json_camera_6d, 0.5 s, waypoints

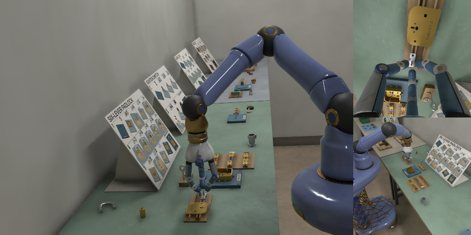R 80 211 1340, 11 96 27, -84 -6 55, 16, tips 0 -16 146, 14 8 146, -13 8 146. Base. Camera 617, -10 -96 -27
{"arm": {"position": [0.080, 0.211, 1.340], "rotation": [-0.538, 0.283, -0.794, -0.835, -0.056, 0.547], "gripper": 0.016, "thumb": [0.000, -0.016, 0.146], "index": [0.014, 0.008, 0.146], "middle": [-0.013, 0.008, 0.146]}, "base": [0.000, 0.000, 0.000]}

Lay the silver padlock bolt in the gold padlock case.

{"arm": {"position": [0.082, 0.226, 1.343], "rotation": [-0.535, 0.283, -0.796, -0.838, -0.056, 0.543], "gripper": 0.016, "thumb": [0.000, -0.016, 0.146], "index": [0.014, 0.008, 0.147], "middle": [-0.014, 0.008, 0.146]}, "base": [0.000, 0.000, 0.001]}
